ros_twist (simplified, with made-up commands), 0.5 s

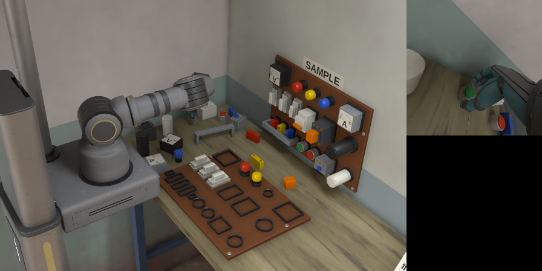R 525 301 37, -1 0 -100, 39 92 -1, 45, tips 13 11 105, 18 68 105, 4 68 105. Base. Camera -361 -1138 1081, 45 70 -56, 84 -54 0

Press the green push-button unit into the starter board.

twist: {linear: {x: 0.000, y: 0.001, z: -0.013}, angular: {x: 0.00, y: 0.00, z: 0.00}}
gripper: {position: 0.029}
thumb: {thumb_x: -0.002, thumb_y: 0.012, thumb_z: 0.000}
index: {index_x: 0.000, index_y: -0.017, index_z: 0.000}
middle: {middle_x: 0.000, middle_y: -0.017, middle_z: 0.000}
cmd_vel: {linear: {x: 0.000, y: 0.000}, angular: {z: 0.000}}
